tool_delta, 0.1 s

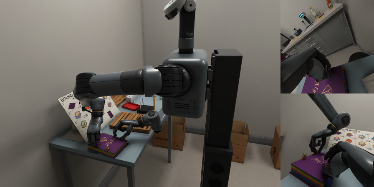R -151 582 883, -60 73 -34, -80 -51 32, 18, tips 17 30 123, 25 65 125, 6 65 125, -13 40 66. L -276 584 840, 0 100 1, 7 -1 100, 7, tips 17 -35 124, 25 -59 124, 6 -57 125, -13 -41 58. Base. Camera 639, -2 35 94, 100 5 0

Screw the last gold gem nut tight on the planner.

R495494506501499500525t493475501i500500500m500500500r500500500 L500500500500500553493t501486495i499506498m500507497r500499499 B500500500
